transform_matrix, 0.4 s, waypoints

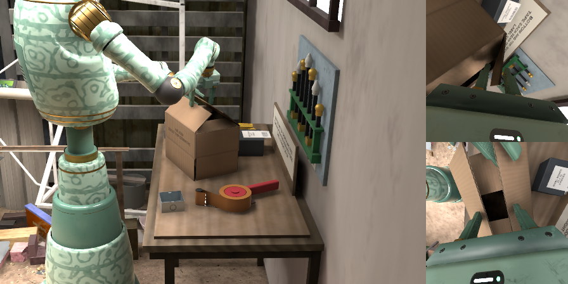R 439 -129 1068, -2 19 -98, 100 8 0, 70. L 469 -28 1044, 60 -67 -44, 62 5 78, 30. Base. Camera -275 -1901 1693, 37 85 -38, 92 -39 2
right matrix: -0.075 0.997 -0.016 0.439 0.980 0.076 0.185 -0.129 0.186 -0.002 -0.983 1.068; gripper: 0.070
left matrix: 0.498 0.622 0.604 0.469 0.744 0.051 -0.666 -0.028 -0.445 0.781 -0.438 1.044; gripper: 0.030
base: 0.000 0.000 0.000

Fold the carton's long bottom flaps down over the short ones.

right matrix: -0.065 0.998 -0.019 0.438 0.925 0.067 0.374 -0.133 0.374 0.007 -0.927 1.060; gripper: 0.062
left matrix: 0.412 0.726 0.551 0.425 0.775 0.039 -0.631 0.021 -0.479 0.686 -0.547 1.082; gripper: 0.070
